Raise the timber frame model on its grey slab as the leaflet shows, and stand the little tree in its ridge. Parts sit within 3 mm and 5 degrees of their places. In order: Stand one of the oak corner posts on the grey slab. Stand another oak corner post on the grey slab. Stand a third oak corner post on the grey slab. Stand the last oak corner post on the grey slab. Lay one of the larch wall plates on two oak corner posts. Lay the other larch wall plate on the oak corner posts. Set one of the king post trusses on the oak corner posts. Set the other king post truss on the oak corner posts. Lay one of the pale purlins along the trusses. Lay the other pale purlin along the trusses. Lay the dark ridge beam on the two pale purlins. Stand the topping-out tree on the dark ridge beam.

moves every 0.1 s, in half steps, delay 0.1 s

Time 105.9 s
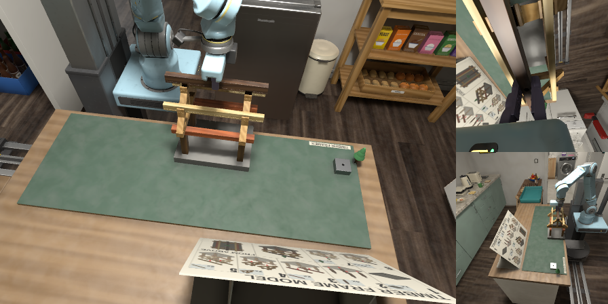C553 R498618394500600500511500599015e447553456

R500504500
R500506500
R500508500
R500508500
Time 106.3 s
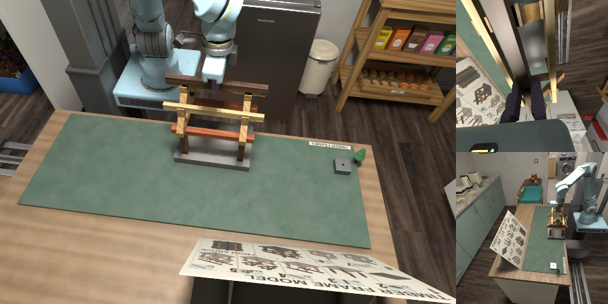C553 R498619394499600499510501599015e447553455

R500508500
R500510500
R500510500
R500510500
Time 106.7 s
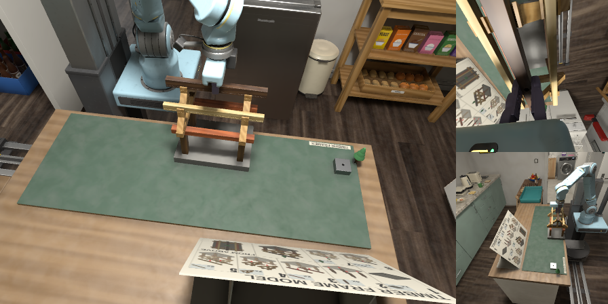C553 R498622394499600499511501599015e447553455

R500508500e494504492
hold
hold
hold
